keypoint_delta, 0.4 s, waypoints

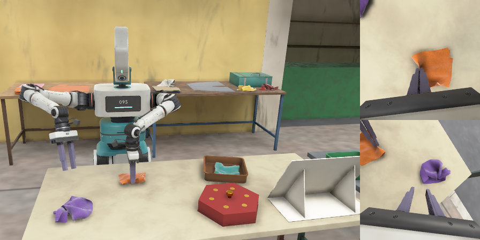R -487 676 1368, 22 91 -36, -49 -22 -85, 39. L -208 781 1461, 0 100 0, -24 0 97, 3. Base. Camera 1606, 1 30 95, 100 -4 0

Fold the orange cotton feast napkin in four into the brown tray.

L499483503501500496499500504
